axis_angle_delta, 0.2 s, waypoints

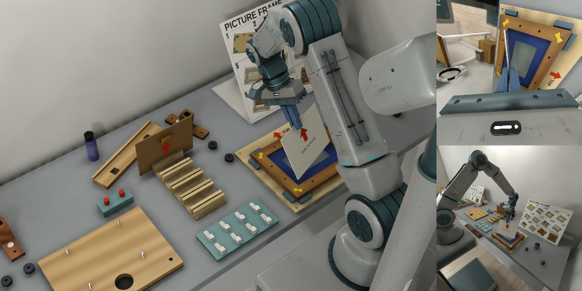R 458 -148 148, -50 -15 -86, 81 29 -52, 2. Base. Camera -302 643 1224, 55 -40 -73, -58 -81 0

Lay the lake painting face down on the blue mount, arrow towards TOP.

position: 0.0 -0.1 -0.2; rotation: -0.46 0.00 -0.89 3.0; gripper: 0.0
base: 0.0 0.0 0.0
